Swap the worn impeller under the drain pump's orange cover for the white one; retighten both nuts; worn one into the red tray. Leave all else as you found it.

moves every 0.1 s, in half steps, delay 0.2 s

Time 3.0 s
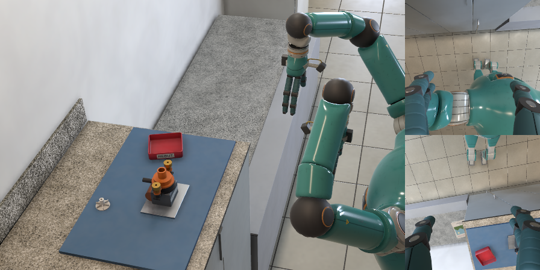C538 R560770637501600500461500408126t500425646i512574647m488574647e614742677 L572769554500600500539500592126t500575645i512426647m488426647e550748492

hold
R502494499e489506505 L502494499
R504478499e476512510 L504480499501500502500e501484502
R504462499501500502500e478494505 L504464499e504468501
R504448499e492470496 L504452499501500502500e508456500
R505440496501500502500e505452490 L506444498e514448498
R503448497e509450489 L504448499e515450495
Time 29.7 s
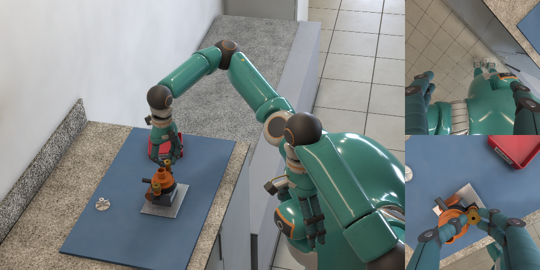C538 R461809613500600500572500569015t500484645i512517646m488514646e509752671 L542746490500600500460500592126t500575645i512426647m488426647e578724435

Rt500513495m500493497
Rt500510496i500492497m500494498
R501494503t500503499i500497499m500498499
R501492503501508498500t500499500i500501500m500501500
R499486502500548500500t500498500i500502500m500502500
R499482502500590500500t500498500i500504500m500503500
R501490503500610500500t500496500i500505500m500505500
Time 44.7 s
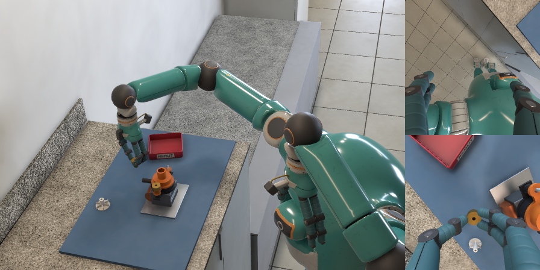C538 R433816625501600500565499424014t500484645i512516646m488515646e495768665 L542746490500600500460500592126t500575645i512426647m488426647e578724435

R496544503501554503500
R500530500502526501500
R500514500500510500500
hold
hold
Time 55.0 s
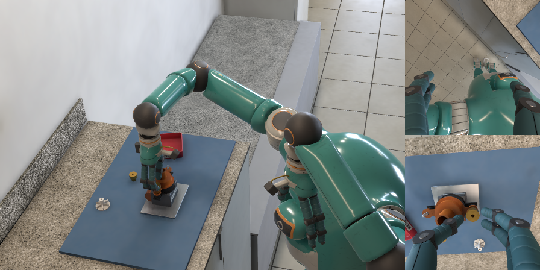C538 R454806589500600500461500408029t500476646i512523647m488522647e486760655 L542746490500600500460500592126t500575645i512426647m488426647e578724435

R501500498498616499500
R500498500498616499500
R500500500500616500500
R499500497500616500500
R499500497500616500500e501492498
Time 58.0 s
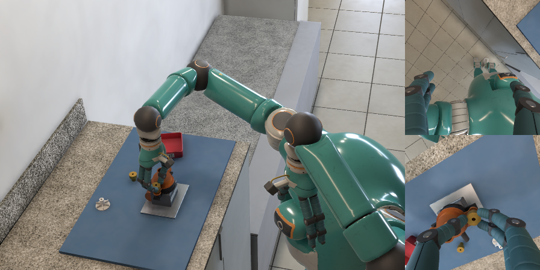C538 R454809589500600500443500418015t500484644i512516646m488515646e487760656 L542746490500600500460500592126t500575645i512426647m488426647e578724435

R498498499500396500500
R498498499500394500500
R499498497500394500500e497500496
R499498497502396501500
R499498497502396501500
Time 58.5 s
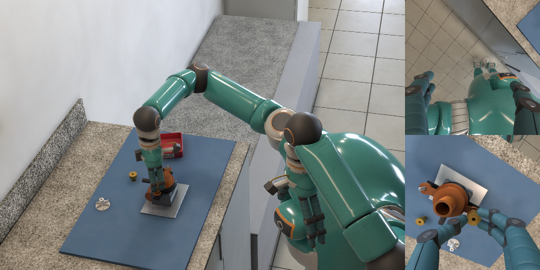C538 R454809590500600500537500407015t500484644i512516646m488515646e486762656 L542746490500600500460500592126t500575645i512426647m488426647e578724435

R499498497500394500500
R499498497500394500500
R499498497500396500500
R501498498500396500500e500498500
R502498497500396500500
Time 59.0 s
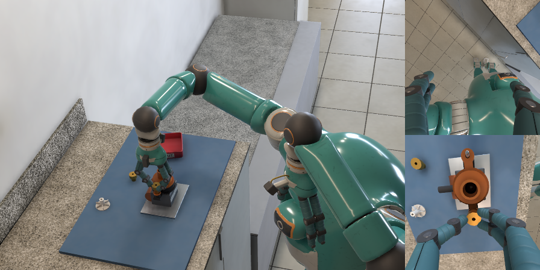C538 R453809589500600500598500478015t500484644i512516646m488515646e486763655 L542746490500600500460500592126t500575645i512426647m488426647e578724435

R502496497501402503500
R501498498499438502500
R501498498500478500500
hold
R501498498500500500500
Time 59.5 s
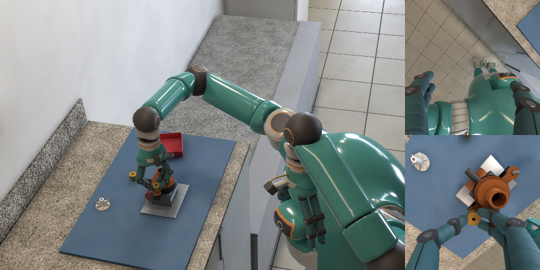C538 R453809589500600500586500551015t500484644i512516646m488515646e485764655 L542746490500600500460500592126t500575645i512426647m488426647e578724435

Rt500516493i500487495m500488495
R501496498t500505498i500496499m500496499
R500492500500508500500t500499500i500501500m500501500
R500486500500548500500t500498500i500502500m500502500
R500480500500592500500t500497500i500502500m500503500
R501488503500612500500i500502500
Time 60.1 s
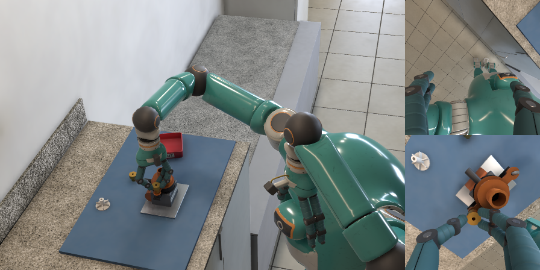C538 R453809589500600500587500549017t500482645i512517646m488516646e485764655 L542746490500600500460500592126t500575645i512426647m488426647e578724435

R501498503500616500500t500497500i500503500m500504500e503490502
R499500502500616500500t500497500i500503500
R501500503498616499500t500497501m500503500
R502500501498616499500
R502500501500616500500i500501500
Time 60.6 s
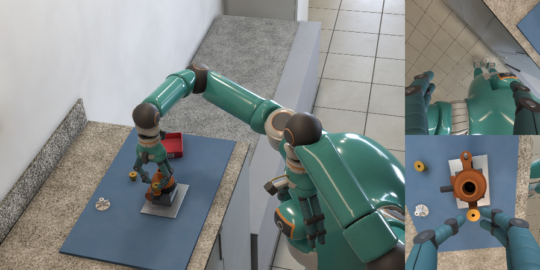C538 R453806589500600500590500456025t500478645i512521646m488520646e486762655 L542746490500600500460500592126t500575645i512426647m488426647e577724435

R502500501500616500500e505488503
R502500501498616499500
R501500498498618499500
R501502498498618499500
R500500500500616500500
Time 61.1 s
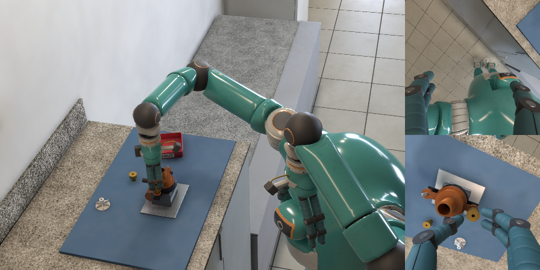C538 R454806589500600500503500400029t500476646i512522646m488522646e487760655 L542746490500600500460499592126t500575645i512426647m488426647e578724435

R502498501500616500500
R503500499498616499500e503490499
R501500498498616499500
R499498497500616500500
R499500497500616500500
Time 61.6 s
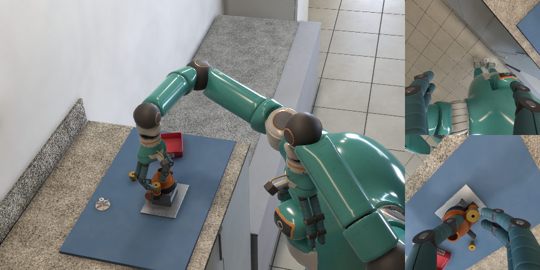C538 R454806589500600500413500450029t500476646i512522646m488522646e487759655 L542746490500600500460500592126t500575645i512426647m488426647e578724435

R498500499500616500500
R500500500498616499500
R501504498498618499500e503492502
R498510499500610500500
R498508499500568500500
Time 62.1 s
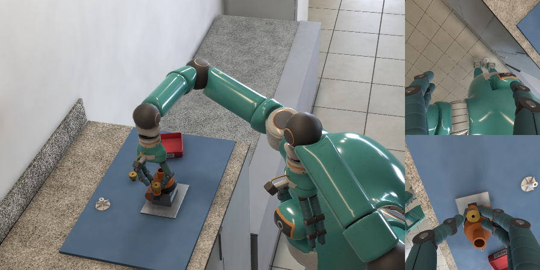C538 R454806589500600500415500553029t500476646i512522646m488522646e487758655 L542746490500600500460500592126t500575645i512426647m488426647e578724435

R500502500500524500500
hold
hold
R501506498t500504500i500496500m500497500
R501512498500498500500t500505500m500496500
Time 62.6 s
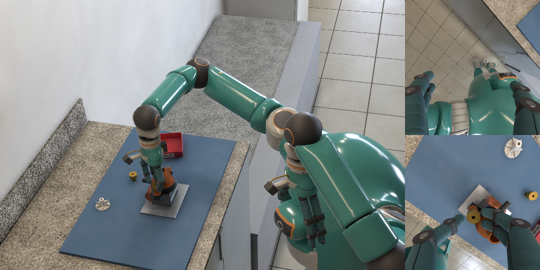C538 R454807589500600500454500589029t500476646i512522646m488522646e487757655 L542746490500600500460500592126t500575645i512426647m488426647e578724435

R500510500500490500500t500505500i500496500m500496500
R499502502500476500500t500505500i500496500m500496500
R502498501500444500500i500496500m500496500
R502500501500414500500t500511496i500493498m500493498
R502500501500398500500t500520490i500485494m500486494
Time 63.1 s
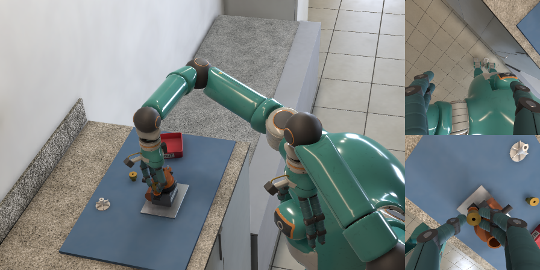C538 R454809589500600500442500581019t500482646i512518647m488518646e487758655 L542746490500600500460500592126t500575645i512426647m488426647e578724435

R500500500502396501500t500522488i500483492m500484493e503498504
R499498502501396503500t500518491i500486494m500487494
R499498502500394500500t500519492i500486495m500486495
R497498501500394500500
R498498499500396500500
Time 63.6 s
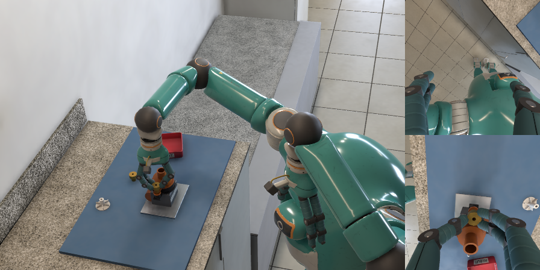C538 R454809589500600500401500511014t500485644i512516646m488516646e487758656 L542746490500600500460500592126t500575645i512426647m488426647e578724435

R498498499500396500500t500519491
R498498499500396500500t500517492i500487495m500487495
R498498499500394500500t500516493i500488496m500488496
R498498499500394500500m500489496e500500500
R498498499500396500500t500515493i500489496
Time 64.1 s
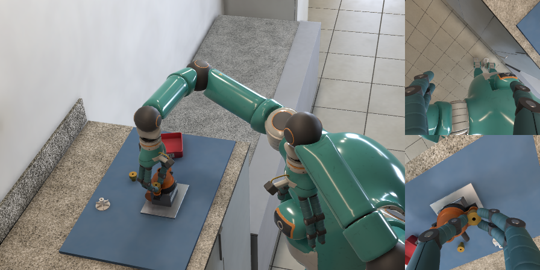C538 R454809590500600500443500418014t500484645i512516646m488515646e487760656 L542746490500600500460500592126t500575645i512426647m488426647e578724435

R499498497500396500500t500515494
R499498497502394501500t500514494m500490496
R499498497502394501500i500490496
R499498497500396500500e500498500
R499498497500396500500
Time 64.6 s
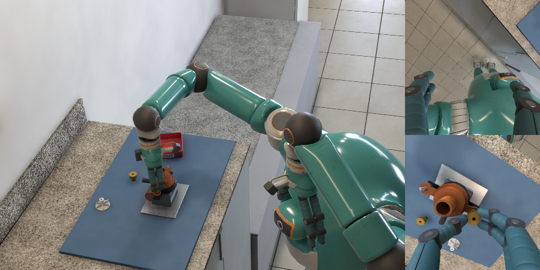C538 R454809590500600500527500404014t500484645i512516646m488516646e487761656 L542746490500600500460500592126t500575645i512426647m488426647e578724435

R499498497500394500500
R502498497500394500500
R502498497500396500500
R501498498500396500500
R501498498500396500500
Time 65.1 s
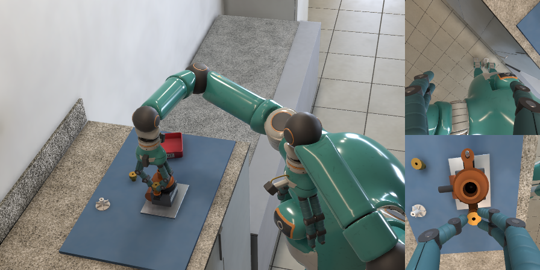C538 R453809589500600500595500468014t500484645i512516646m488515646e486762655 L542746490500600500460500592126t500575645i512426647m488426647e578724435

R501498498502402501500e500498500
R503498499500438500500
R503498499500478500500
R502498501500496500500
hold
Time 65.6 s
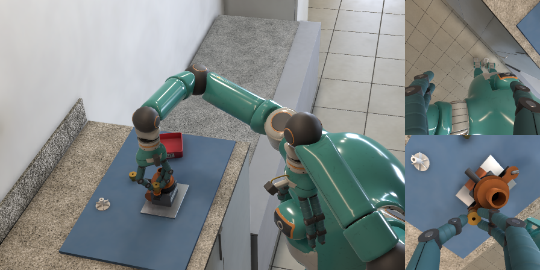C538 R453809589500600500587500550014t500484645i512516646m488515646e486763655 L542746490500600500460500592126t500575645i512426647m488426647e578724435

hold
Rt500511496i500492498m500493498
R500494500500508500500t500504499i500497499m500498499
R502486501500548500500t500499500i500501500m500501500
R502480501500592500500t500498500i500502500m500502500
R500484500500612500500t500497500i500503500m500503500
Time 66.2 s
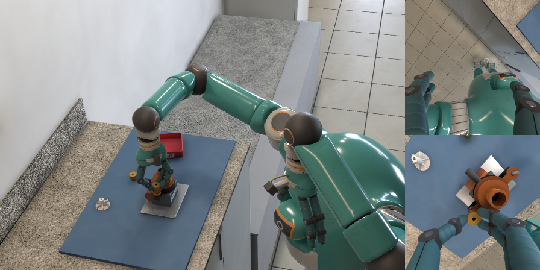C538 R453808589500600500587500549015t500484645i512516646m488516646e485763655 L542746490500600500460500592126t500575645i512426647m488426647e578724435

R499498502500616500500t500494500i500505500m500505500
R501502503498616499500
R501500503498616499500i500503500m500503500e505490503
R502500501500616500500
R501498498500618500500t500499500
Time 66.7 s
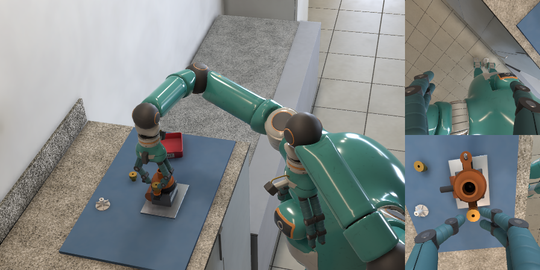C538 R453806589500600500590500456025t500478646i512521646m488520646e486762655 L542746490500600500460500592126t500575645i512426647m488426647e578724435

R502500501498618499500
R502500501498616499500
R502500501500616500500e503490502
R501500498500616500500
R501500498500616500500
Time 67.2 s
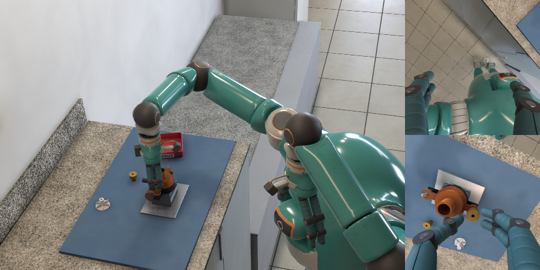C538 R454806589500600500503500400028t500476645i512522646m488522646e487760655 L542746490500600500460500592126t500575645i512426647m488426647e578724435

R501498498498616499500
R500500500498616499500
R500500500500616500500
R501500498500616500500e503488499
R501500498500616500500
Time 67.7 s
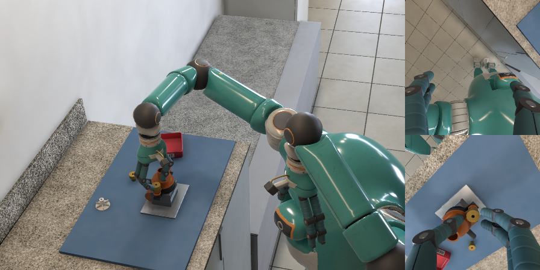C538 R454806589500600500413500450028t500476646i512522646m488522646e487759655 L542746490500600500460500592126t500575645i512426647m488426647e577724435

R501500498498618499500
R501502498498618499500
R498506499500616500500
R498508499500608500500
R498506499500568500500
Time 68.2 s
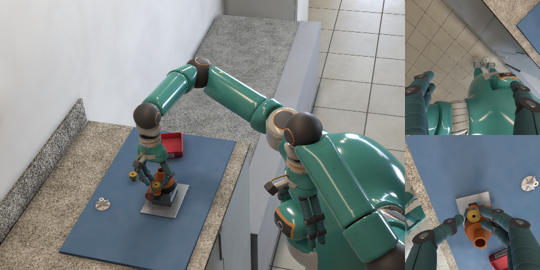C538 R454806589500600500416500554028t500476646i512522646m488522646e487757655 L542746490500600500460500592126t500575645i512426647m488426647e577724435

R500502500500526500500
hold
hold
R500508500t500504500i500496500m500497500
R500514500500498500500t500505500m500496500
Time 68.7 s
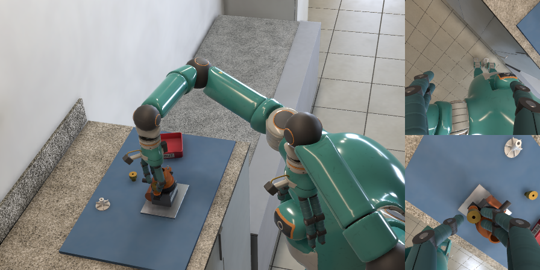C538 R454807589500600500454500589028t500476646i512522646m488522646e487757655 L542746490500600500460500592126t500575645i512426647m488426647e577724435

R499510502500490500500t500505500i500496500
R500502500500476500500t500505500i500496500m500496500
R500498500500442500500i500496500m500496500
R502500501500412500500t500510496i500493498m500494498e502498501
R502500501499398502500t500518492i500487495m500487495
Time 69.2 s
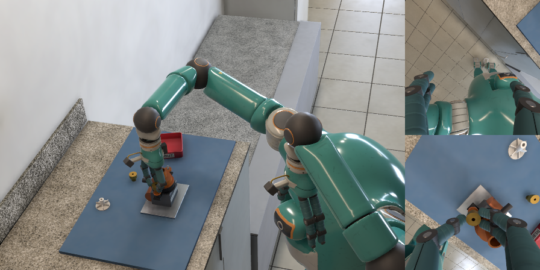C538 R454809589500600500447500585019t500482646i512518646m488518646e487758655 L542746490500600500460500592126t500575645i512426647m488426647e577724435

R500500500501396503500t500520490i500486494m500486494
R499498502502396501500t500513494i500491496m500490496
R499498502500396500500t500513495i500490497m500490497
R499498502500396500500
R499498502500394500500t500514494e500500500
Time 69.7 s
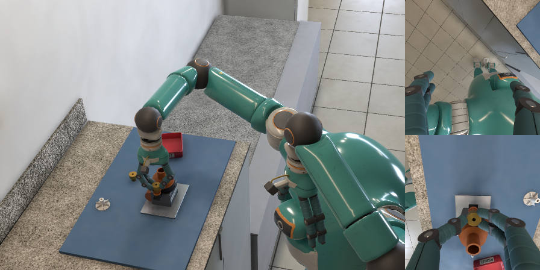C538 R454809589500600500401500511015t500484645i512516646m488516646e487759656 L542746490500600500460500592126t500575645i512426647m488426647e578724435

R497498501502394501500t500513495i500491497
R497498501502396501500m500491497
R497498501500396500500
R498498499500396500500t500514494i500490496m500490496e500500500
R498498499502394501500t500515494i500489496m500489496
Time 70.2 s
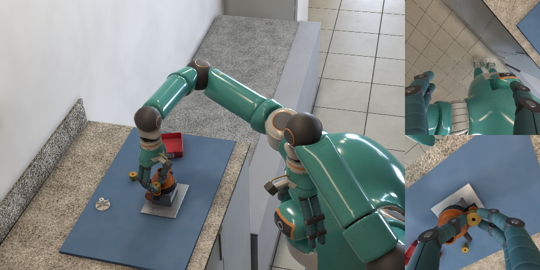C538 R454809589500600500435500424015t500484645i512515646m488516646e487760656 L542746490500600500460500592126t500575645i512426647m488426647e577725435

R498498499502394501500t500513495i500491497m500491497
R498496499500396500500t500514494i500490496m500490496
R498496499500396500500t500515494
R498496499500396500500e497500496
R499496497502394501500
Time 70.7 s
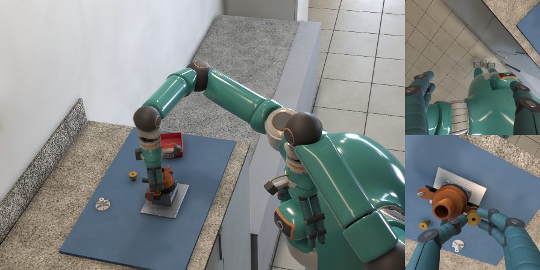C538 R454809590500600500527500404015t500483645i512515646m488516646e487761656 L542746490500600500460500592126t500575645i512426647m488426647e578724435

R499496497502394501500
R499496497500396500500
R501496498500396500500t500513494
R501496498500396500500e497500496
R501496498502394501500
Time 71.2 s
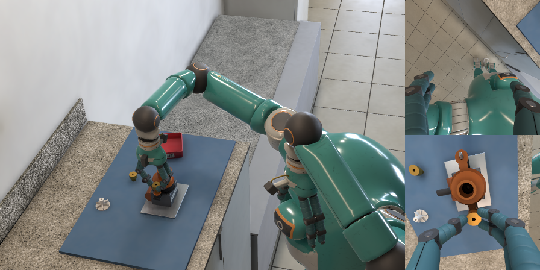C538 R453809589500600500595500468015t500484645i512515646m488516646e486762655 L542746490500600500460500592126t500575645i512426647m488426647e578724435

R501494498499402502500
R501494498500438500500
hold
hold
hold
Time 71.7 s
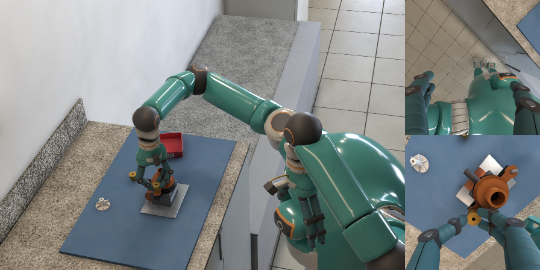C538 R453809589500600500587500550015t500484645i512515646m488516646e486763655 L542746490500600500460500592126t500575645i512426647m488426647e578724435

Rt500507497i500495498m500495498
R500492500500508500500t500501500i500499500m500499500
R500484500500548500500t500499500i500501500m500501500
R502480501500590500500t500497500i500503500m500502500
R501490503500612500500t500496500i500504500m500504500e505486503
R501500503500616500500t500495500i500505500
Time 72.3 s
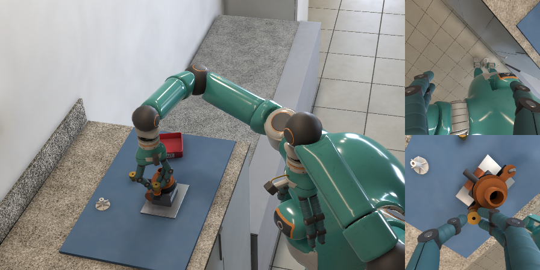C538 R453807589500600500593500538017t500483645i512517647m488517646e485763655 L542746490500600500460500592126t500575645i512426647m488426647e578724435

R501500503498616499500t500496500i500504500m500503500
R502502501498616499500m500502500
R502500501500616500500
R502500501500616500500m500501500
R500500500498616499500e503492502
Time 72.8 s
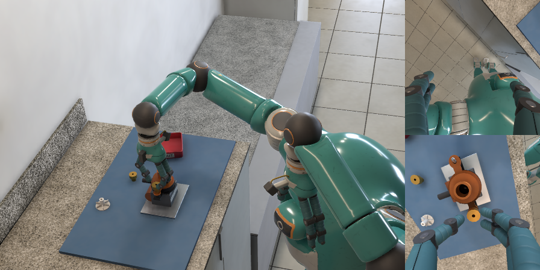C538 R453806589500600500578500437027t500477645i512522647m488521646e486761655 L542746490500600500460500592126t500575645i512426647m488426647e578724435

R500500500498616499500
R502498501500618500500
R503500499500618500500
R503500499498616499500e503490499
R501500498498616499500
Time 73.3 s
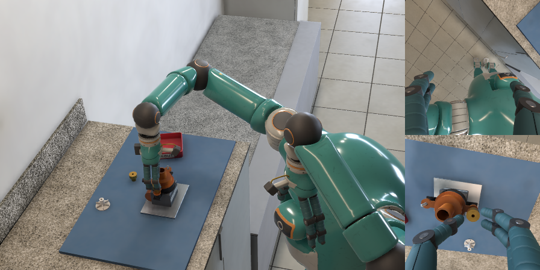C538 R454806589500600500481500402028t500477645i512522647m488522646e487759655 L542746490500600500460500592126t500575645i512426647m488426647e577724435

R500500500500616500500
R501500498500616500500
R501500498498616499500
R501500498498616499500
R500500500500616500500e503488499
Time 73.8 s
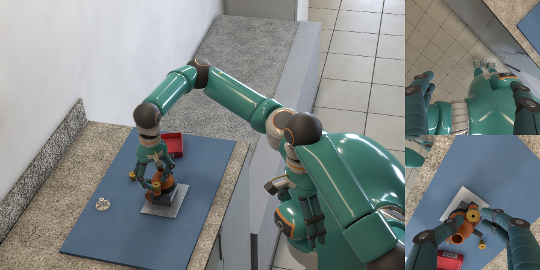C538 R454806589500600500404500471028t500477645i512522647m488522646e487758655 L542746490500600500460500592126t500575645i512426647m488426647e577724435

R499500497500616500500
R499504497500616500500
R498510499498608499500
R498508499500570500500
R500502500500526500500
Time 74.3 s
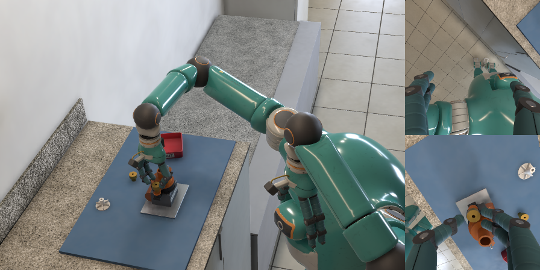C538 R454806589500600500429500570028t500477645i512522647m488522646e487756655 L542746490500600500460500592126t500575645i512426647m488426647e577724435

hold
hold
R502506501t500504500i500496500m500496500
R502512501500498500500t500505500i500495500m500495500
R499508502500490500500i500495500
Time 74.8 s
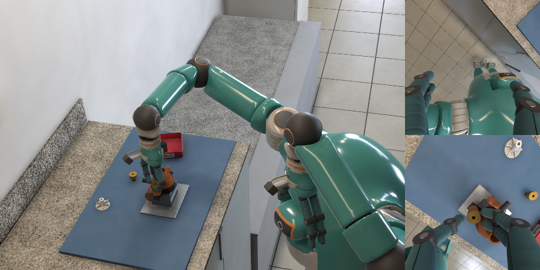C538 R454807589500600500454500589028t500477645i512522647m488522646e487757655 L542746490500600500460500592126t500575645i512426647m488426647e577724435

R500502500500476500500t500504500i500495500m500495500
R500500500500444500500t500508497i500494498m500494498
R502500501502412501500t500519492i500486495m500486495
R502500501502398501500t500525487i500481491m500481491
R499498502500396500500t500522489i500483493m500483493e503500504
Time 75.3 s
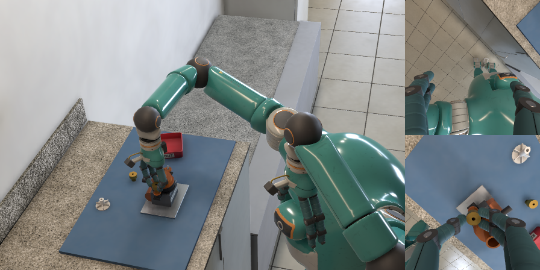C538 R454809589500600500436500577018t500482645i512517647m488517647e487757655 L542746490500600500460500592126t500575645i512426647m488426647e577724435

R499498502500396500500t500519491i500485494m500485494
R499498502500396500500t500513495i500489497m500490497
R499498502500396500500
R499498502500396500500i500489496
R499498502500394500500t500513495i500490496e502498501
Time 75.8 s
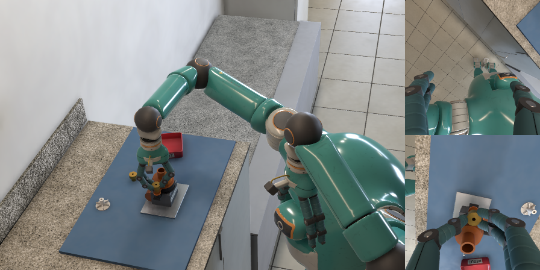C538 R454809589500600500400500491014t500484645i512516646m488516646e487758656 L542746490500600500460500592126t500575645i512426647m488426647e577724435

R500498500500394500500t500512496m500491497
R500498500502396501500t500511496i500491497
R500498500502396501500t500512495
R500498500500394500500t500510496i500492497m500492497
R500498500500394500500
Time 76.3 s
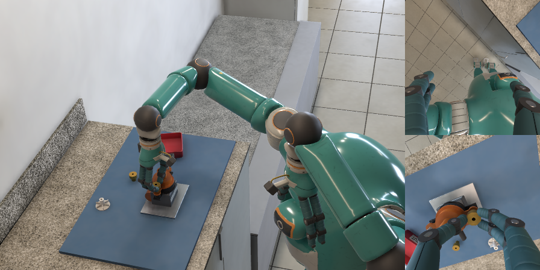C538 R454809590500600500451500413015t500484645i512516646m488516646e487759656 L542746490500600500460500592126t500575645i512426647m488426647e578724435

R500498500500396500500e500498500
R500498500502396501500t500511496m500491497
R500496500502396501500t500512495i500491496
R500496500500394500500
R500496500500394500500i500491497
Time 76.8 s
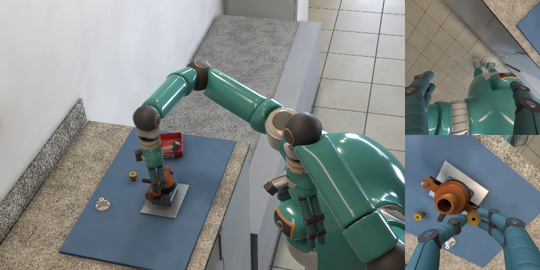C538 R454809590500600500545500411015t500483645i512516646m488516646e487760656 L542746490500600500460500592126t500575645i512426647m488426647e578724435

R501496498502396501500
R501496498502396501500
R501496498500396500500e500498500
R500498500500396500500
R500500500500402500500
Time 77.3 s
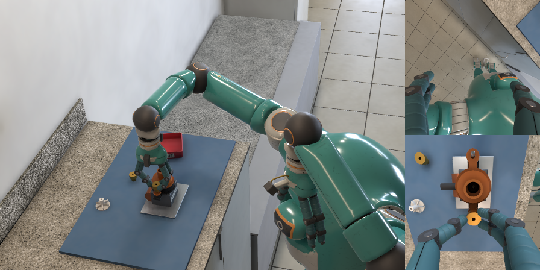C538 R453808589500600500599500487015t500484645i512516646m488516646e486762655 L542746490500600500460500592126t500575645i512426647m488426647e578724435

R501500498500438500500
R500500500502478501500
Rt500510496i500492497m500492497
R500500500500500500500t500508498i500494498m500494498
Rt500508497
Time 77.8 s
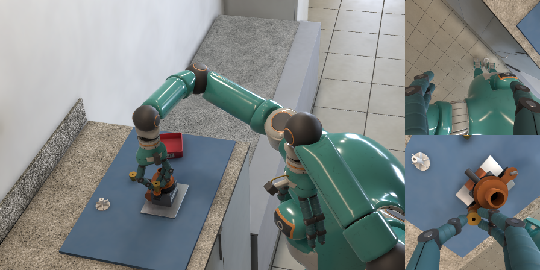C538 R454808589500600500586500551015t500484645i512516646m488516646e486762655 L542746490500600500460500592126t500575645i512426647m488426647e578724435

R500496500
R500480500t500508497
R497468496500504500500
R481474476500530500500
R465494453500558500500
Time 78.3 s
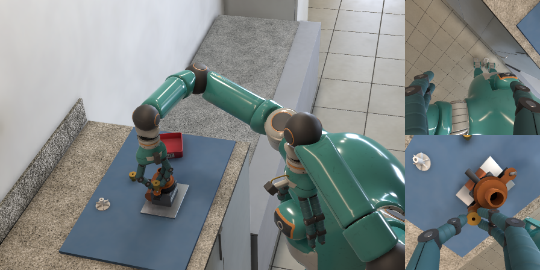C538 R453806589500600500586500551016t500483645i512516646m488516646e486762655 L542746490500600500460500592126t500575645i512426647m488426647e578724435

R455526438500580500500
R452554434500592500500t500509496i500493497m500493497e462522442
R460578445500596500500t500510496i500492497m500492497
R470586460499594502500t500511496
R483584477499582502500t500513495i500491497m500490497
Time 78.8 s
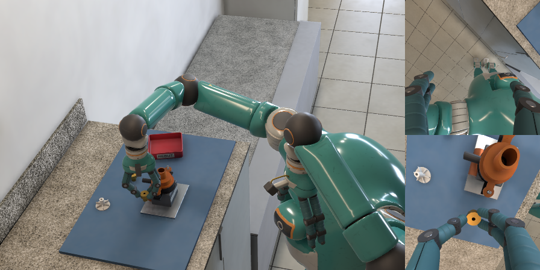C538 R444809577501600500600499497016t500483645i512516646m488516646e477765642 L542746490500600500460500592126t500575645i512426647m488426647e578724435

R492568489499564502500i500490496m500490496
R497550496499540502500
R498532499500522500500t500508497i500494498m500493498
R500516500
hold
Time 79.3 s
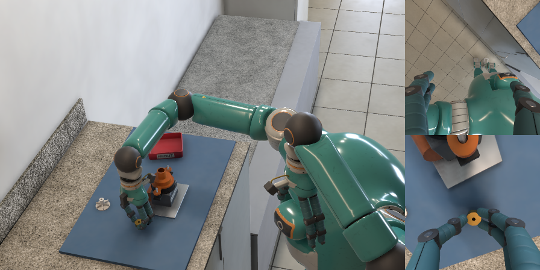C538 R440829571500600500577500437015t500484645i512515646m488516646e474774637 L542746490500600500460500592126t500575645i512426647m488426647e578724435

Rt500510496i500493497m500493497
Rt500511496i500492497m500491497
Rt500509497i500493498m500493498
Rt500503499i500498500m500498500
Rt500499500i500501500m500501500
Rt500498500i500502500m500502500
Rt500497500i500504500m500503500
Rt500496500i500505500m500505500
